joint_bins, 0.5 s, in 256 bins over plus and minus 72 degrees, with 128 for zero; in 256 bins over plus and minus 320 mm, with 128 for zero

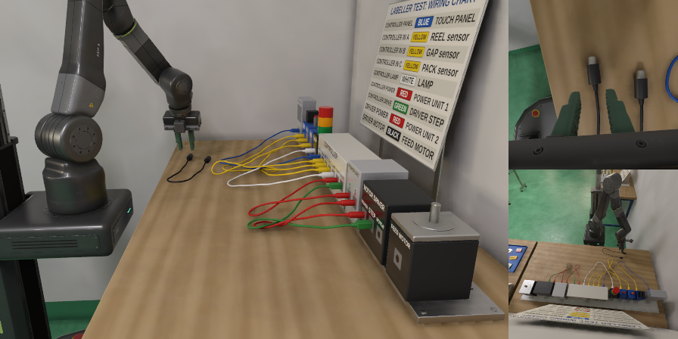R joints -54 24 112 20 28 -45, 315 304 908, 5 33 -94, 99 -14 0, 29. Torso joints 432. Base. Camera 455 -1025 1242, 6 95 -30, 100 -7 -1

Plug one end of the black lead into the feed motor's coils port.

128 132 126 131 126 123 79 128 128 128 128
